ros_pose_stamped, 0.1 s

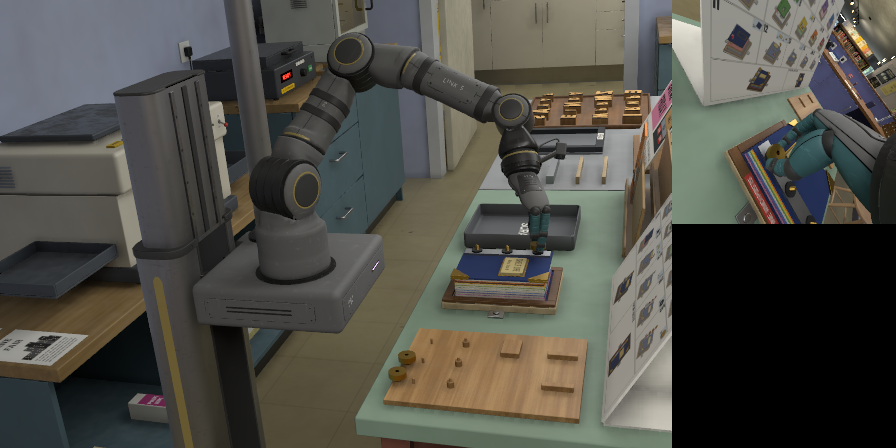R 498 -7 73, 0 0 -100, 32 -95 0, 10, tips 14 23 104, 13 54 106, 6 37 55. Base. Camera 635 -1274 588, -34 88 -34, 94 32 -10
pose: {position: {x: 0.4981, y: -0.0066, z: 0.0726}, orientation: {x: -0.987, y: -0.162, z: 0.000, w: 0.001}}
gripper: {position: 0.0097}
thumb: {thumb_x: 0.0135, thumb_y: 0.0230, thumb_z: 0.1043}
index: {index_x: 0.0126, index_y: 0.0539, index_z: 0.1056}
middle: {middle_x: 0.0056, middle_y: 0.0367, middle_z: 0.0545}
base: {forward: 0.0000, left: 0.0000, turn_left: 0.000}

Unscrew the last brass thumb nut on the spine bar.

pose: {position: {x: 0.4969, y: -0.0060, z: 0.0724}, orientation: {x: -0.882, y: -0.470, z: 0.001, w: 0.001}}
gripper: {position: 0.0000}
thumb: {thumb_x: 0.0137, thumb_y: 0.0366, thumb_z: 0.1009}
index: {index_x: 0.0148, index_y: 0.0397, index_z: 0.1011}
middle: {middle_x: 0.0056, middle_y: 0.0377, middle_z: 0.0531}
base: {forward: 0.0000, left: 0.0001, turn_left: 0.000}
